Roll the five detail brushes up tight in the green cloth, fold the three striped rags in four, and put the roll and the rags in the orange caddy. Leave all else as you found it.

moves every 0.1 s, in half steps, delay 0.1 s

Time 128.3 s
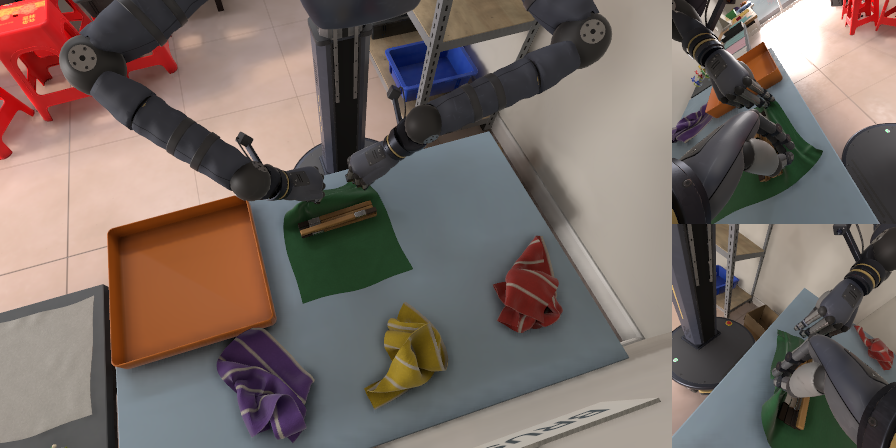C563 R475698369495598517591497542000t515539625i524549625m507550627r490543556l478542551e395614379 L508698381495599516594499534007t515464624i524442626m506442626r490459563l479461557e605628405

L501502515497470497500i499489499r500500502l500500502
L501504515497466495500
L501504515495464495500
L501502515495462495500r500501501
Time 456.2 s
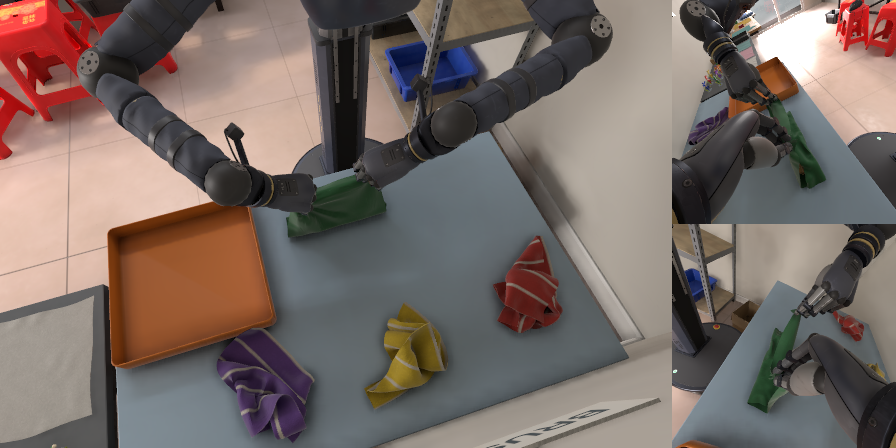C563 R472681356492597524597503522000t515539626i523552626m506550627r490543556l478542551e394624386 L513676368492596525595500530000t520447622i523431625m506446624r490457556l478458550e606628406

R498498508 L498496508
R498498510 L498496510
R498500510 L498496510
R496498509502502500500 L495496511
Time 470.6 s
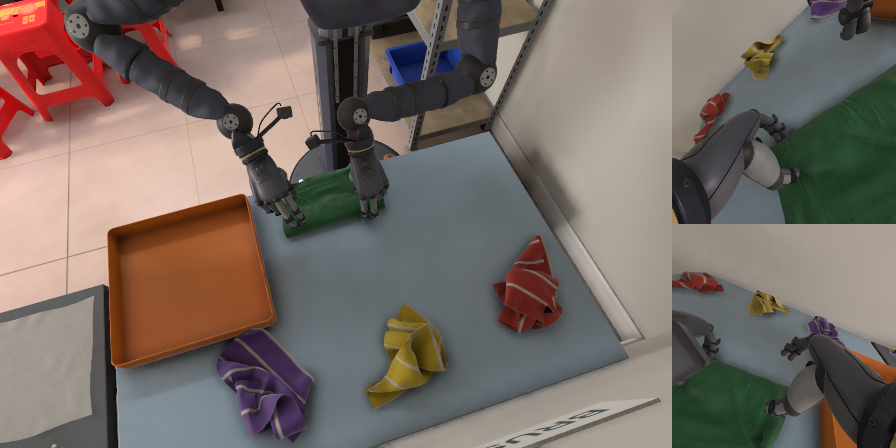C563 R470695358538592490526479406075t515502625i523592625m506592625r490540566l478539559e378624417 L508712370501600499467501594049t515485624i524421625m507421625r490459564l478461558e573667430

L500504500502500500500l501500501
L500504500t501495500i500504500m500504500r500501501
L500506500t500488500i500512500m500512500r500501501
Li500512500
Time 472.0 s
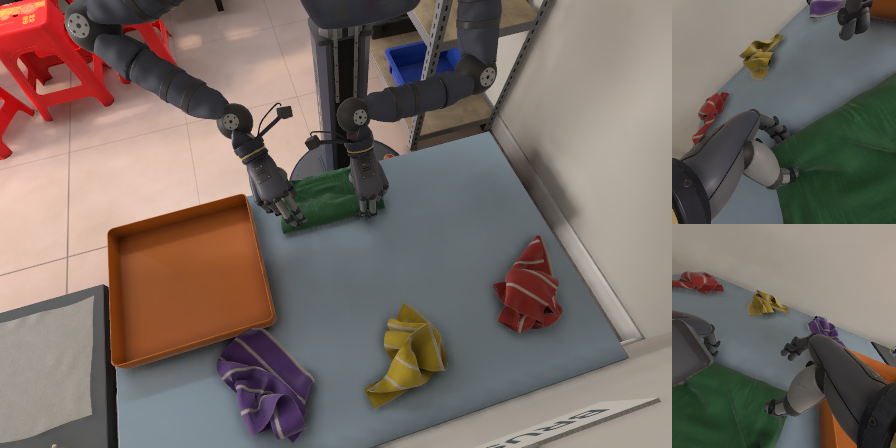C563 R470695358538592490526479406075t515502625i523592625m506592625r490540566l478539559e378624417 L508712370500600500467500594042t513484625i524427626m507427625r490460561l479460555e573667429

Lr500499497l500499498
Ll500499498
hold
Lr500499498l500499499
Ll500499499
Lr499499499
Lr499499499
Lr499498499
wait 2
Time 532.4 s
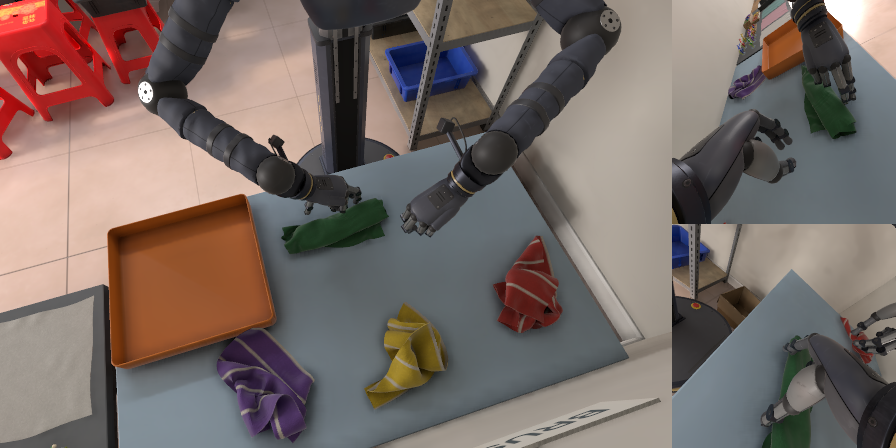C563 R489707367501600501595499530096t515487623i523603625m507606626r490540566l479539559e403651401 L537690347498600509585497553020t515471624i524436625m506436626r490459566l478461559e612629412

R500492498
R501486494498502500500
R502482492
R503482488
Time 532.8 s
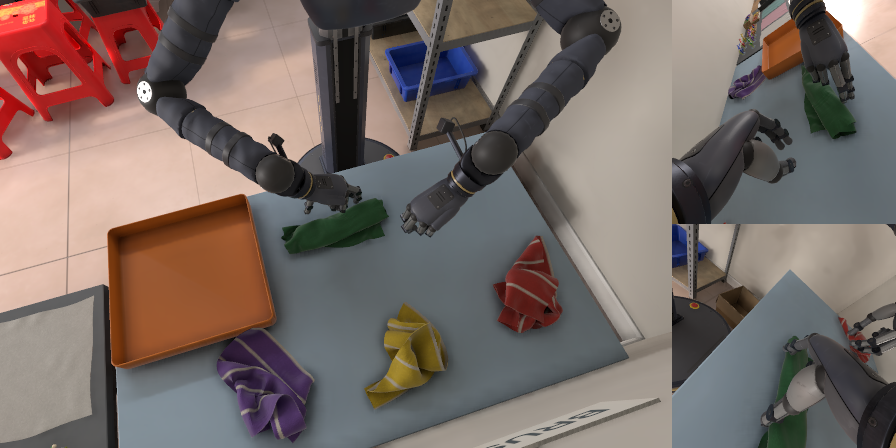C563 R489705366501600500596499529096t515487623i523603625m507606626r490540566l479539559e403651401 L537690347498600509585497553020t515471624i524436625m506436626r490459566l478461559e612629412

R504484484500498498500
R505492477500496498500
R509498471500494500500
R509500469500494500500
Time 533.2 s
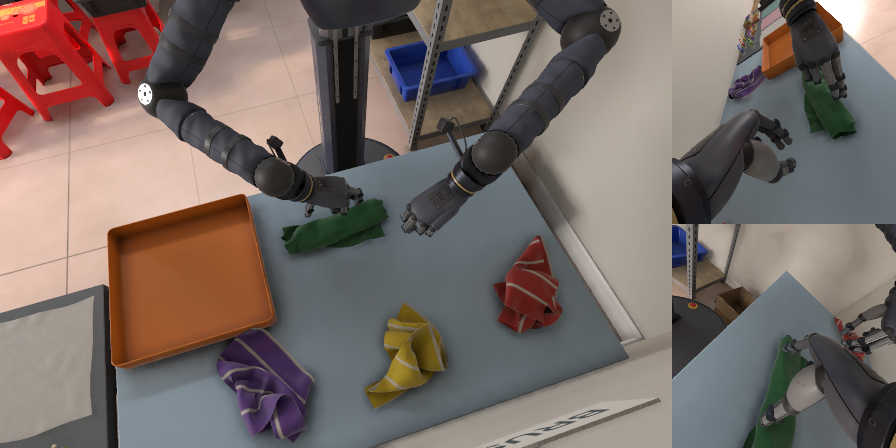C563 R490703362502600500595498531096t515487623i523603625m507606626r490540566l479539559e404650399 L537690347498600509585497553020t515471624i524436625m506436626r490459566l478461559e612629412

R509502469500494500500
R509502469500494500500
R507500469500494500500
R506502473
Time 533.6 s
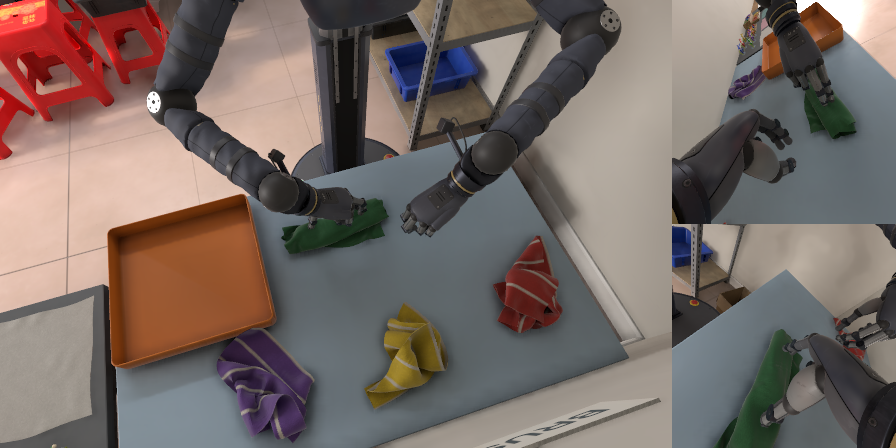C563 R492703355502600500593498536096t515487623i523603625m507606626r490540566l479539559e409652394 L537690347498600509585497553020t515471624i524436625m506436626r490459566l478461559e612629412

R507506479500498500500
R505510489
R501514494
R499516496
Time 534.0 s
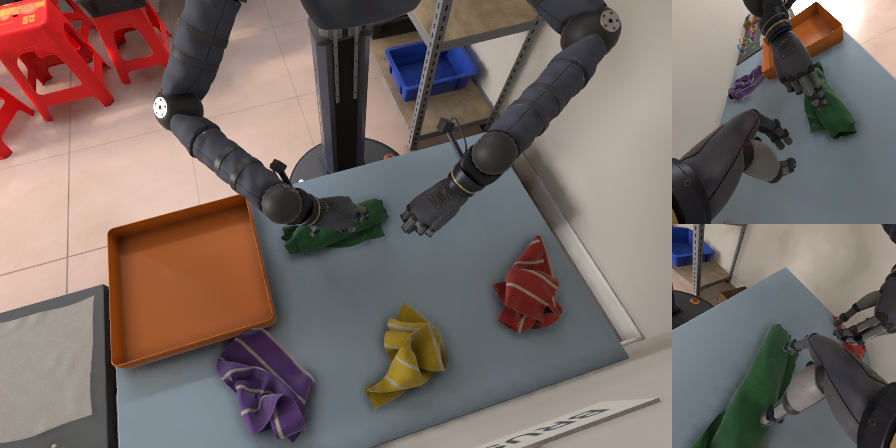C563 R493704351502600501593498537096t515487623i523603625m507606626r490540566l479539559e413652391 L537690347498600509585497553020t515471624i524436625m506436626r490459566l478461559e612629412

R500516498
R502514499
R500510498
R500504500
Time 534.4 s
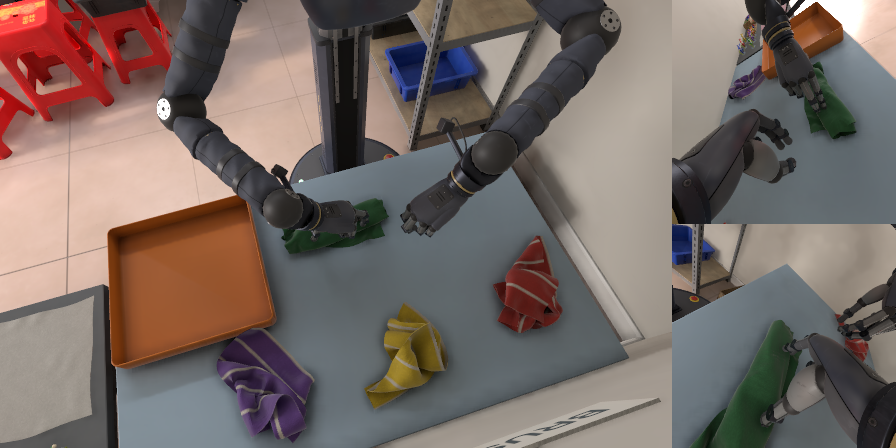C563 R493708350502600501593498537096t515487623i523603625m507606626r490540566l479539559e414653391 L537690347498600509585497553020t515471624i524436625m506436626r490459566l478461559e612629412

hold
hold
R500500500
hold
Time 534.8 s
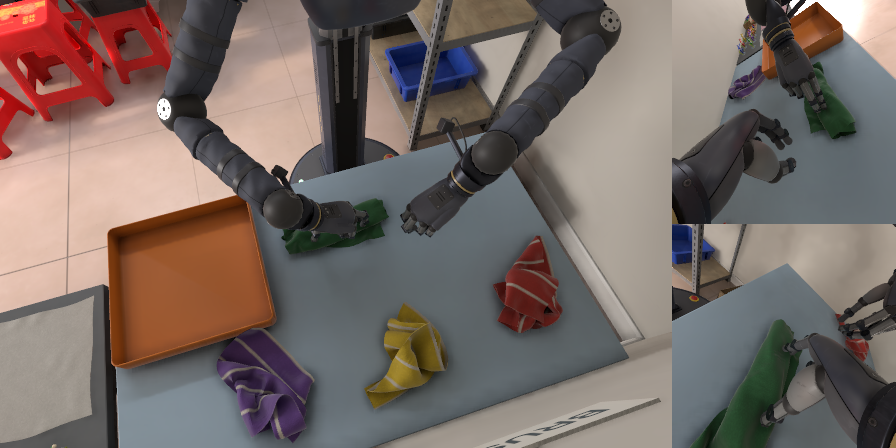C563 R493708350502600501593498537096t515487623i523603625m507606626r490540566l479539559e415653391 L537690347498600509585497553020t515471624i524436625m506436626r490459566l478461559e612629412

hold
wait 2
R500502500
hold
R500504500
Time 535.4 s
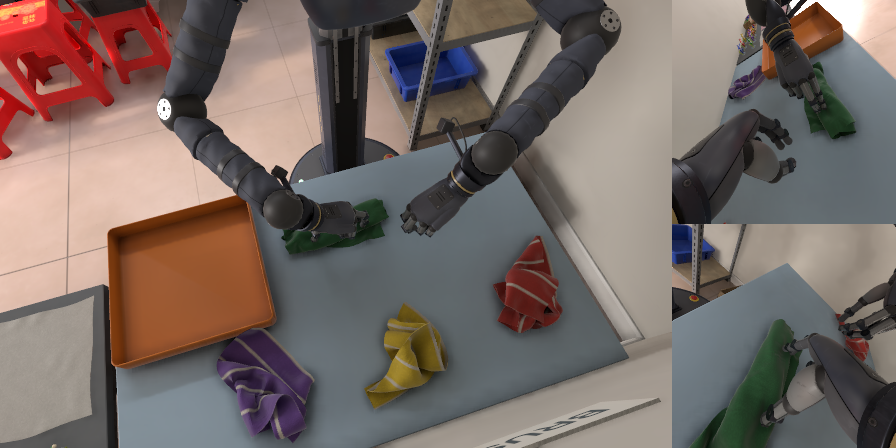C563 R493708350502600500593498537096t515487623i523603625m507606626r490540566l479539559e415653391 L537690347498600509585497553020t515471624i524436625m506436626r490459566l478461559e612629412

R500504500
R500504502
R500504502
Rm499501500
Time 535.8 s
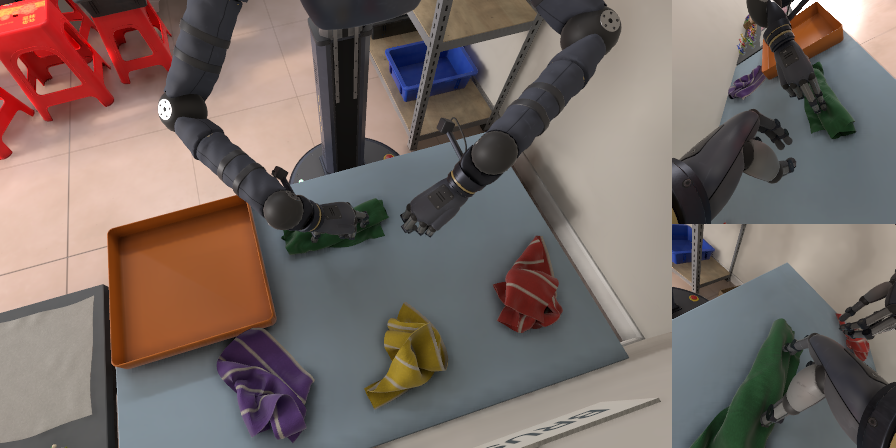C563 R494709350502600500593498537096t515487623i523603625m507606626r490540566l479539559e415654391 L537690347498600509585497553020t515471624i524436625m506436626r490459566l478461559e612629412

hold
R499502504t501501500
R498502508
R495502511500502502500
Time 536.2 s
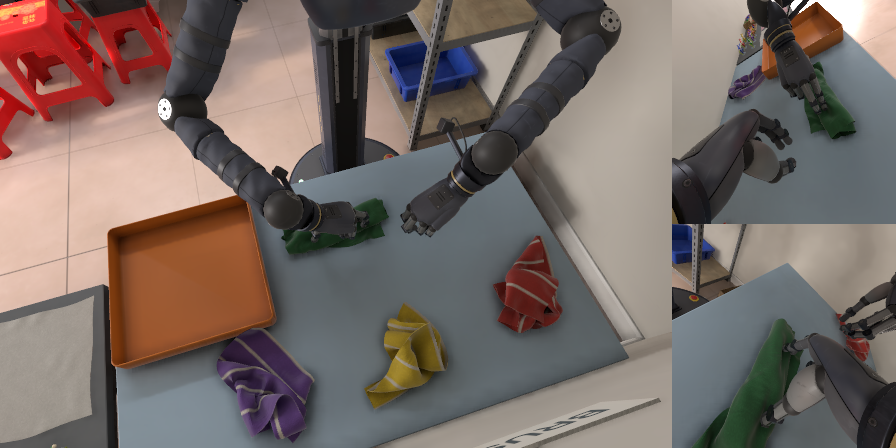C563 R493709351502600500593498537096t515487623i523603625m506607625r490540566l479539559e415654391 L537690347498600509585497553020t515471624i524436625m506436626r490459566l478461559e612629412

R495502513
R495502513500502500500m501499500
R495504513500502500500i501504499
R495504513500504500500m501498500
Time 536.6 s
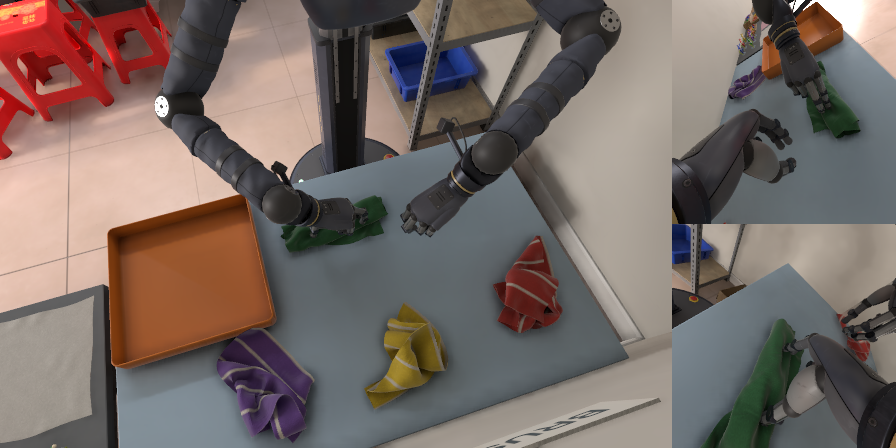C563 R493709353503600500593497536096t515488623i523603625m506608625r490540566l479539559e413653393 L537690347498600509585497553020t515471624i524436625m506436626r490459566l478461559e612629412

R495502511i500502499m501498500
R495502511500502502500
R495502513500502502500
R495502513
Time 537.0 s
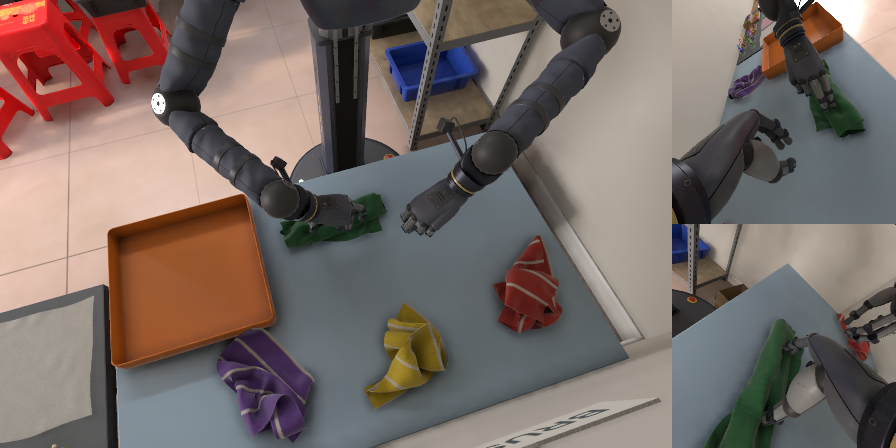C563 R492709356503600500594497534096t515488623i523605624m506607625r490540566l479539559e411653395 L537690347498600509585497553020t515471624i524436625m506436626r490459566l478461559e612629412

R495504511500502502500
R495504511500504502500m501498501
R495502513
R495502513500502502500
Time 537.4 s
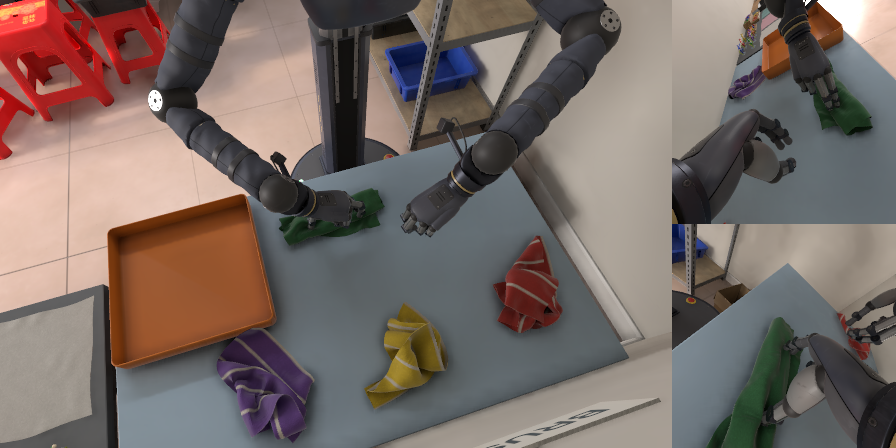C563 R491710358502600500595498531096t515488623i523605624m507607625r490540566l479539559e409653397 L537690347498600509585497553020t515471624i524436625m506436626r490459566l478461559e612629412

R495502511500502500500
R495502511500502500500
R497502512500502500500
R497502514500504500500
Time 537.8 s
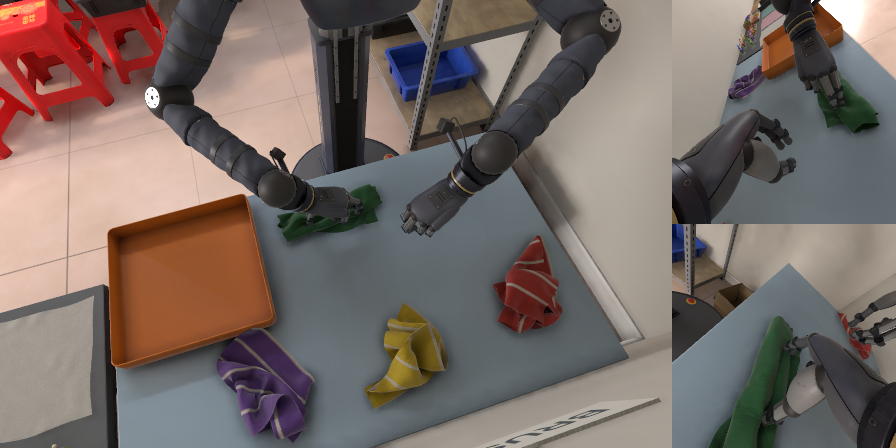C563 R490710361502600500595498530096t515488623i523606624m507605625r490540566l479539559e407653399 L537690347498600509585497553020t515471624i524436625m506436626r490459566l478461559e612629412

R495504513
R495504511500502500500i501500500
R497502512500502500500m499500500
R497504514
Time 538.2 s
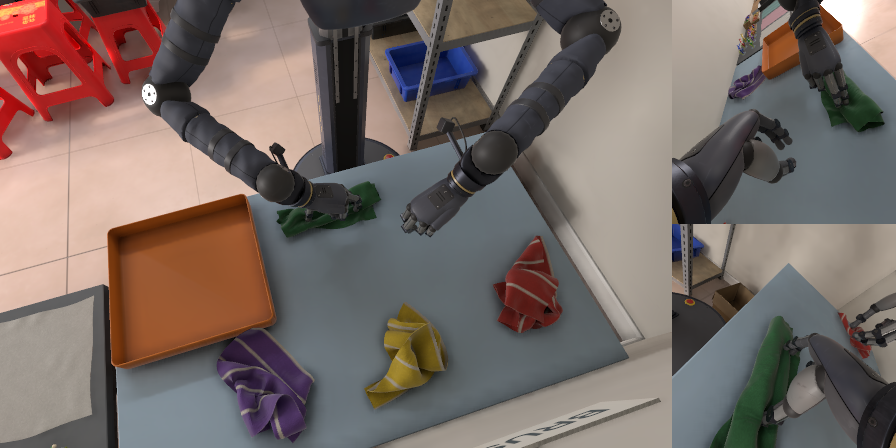C563 R489710363502600500596498528096t515488623i524606624m507605625r490540566l479539559e405652401 L537690347498600509585497553020t515471624i524436625m506436626r490459566l478461559e612629412

R495504513502502500500
R495502513502504500500t501500500m500501500
R495504513500504500500t501501500i500499500
R495504511t502503501i500498501
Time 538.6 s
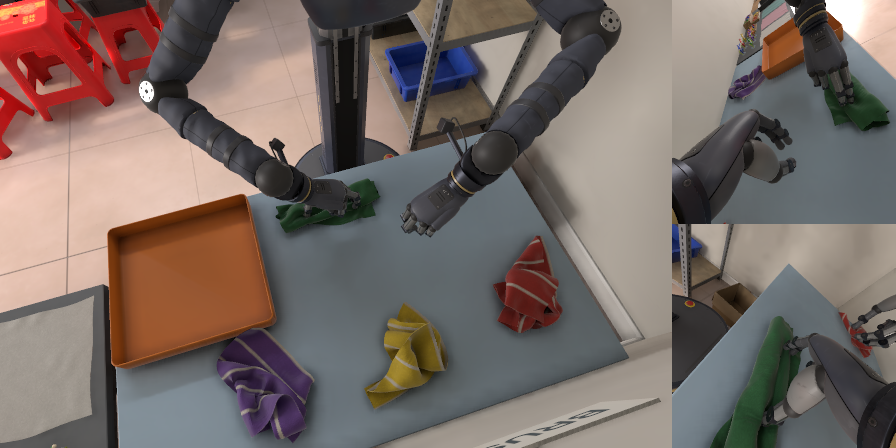C563 R489710366502600500597498526096t515488622i524606624m506606625r490540566l479539559e403652403 L537690347498600509585497553020t515471624i524436625m506436626r490459566l478461559e612629412

R497502514500502500500t502504501i500496501
R498502510i500495502
Ri500495502
Ri500495501
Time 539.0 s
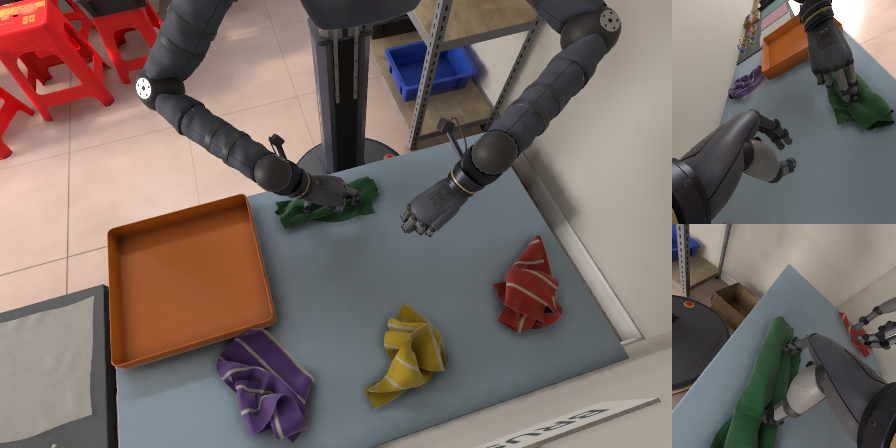C563 R488710368502600500597498525096t515490623i524604625m506606625r490540566l479539559e401651404 L537690347498600509585497553020t515471624i524436625m506436626r490459566l478461559e612629412

hold
hold
Ri499497501
Ri499497501
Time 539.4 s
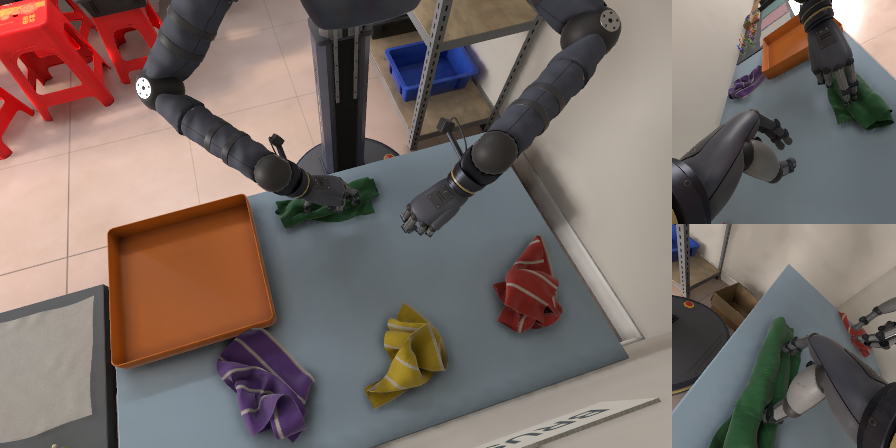C563 R488710368502600500597498525096t516490623i524601625m506606625r490540566l479539559e401651404 L537690347498600509585497553020t515471624i524436625m506436626r490459566l478461559e612629412

Ri499496501
Ri499495501m501500499
Ri499495501
Ri499494502
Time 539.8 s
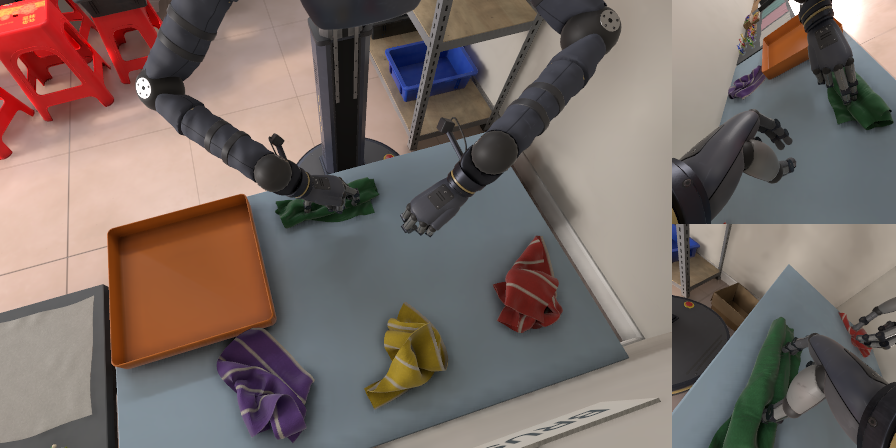C563 R488710368502600500597498525096t516491623i523600626m506606625r490540566l479539559e401651404 L537690347498600509585497553020t515471624i524436625m506436626r490459566l478461559e612629412

Ri499494502
Ri499495501
hold
Ri499497500m502501501
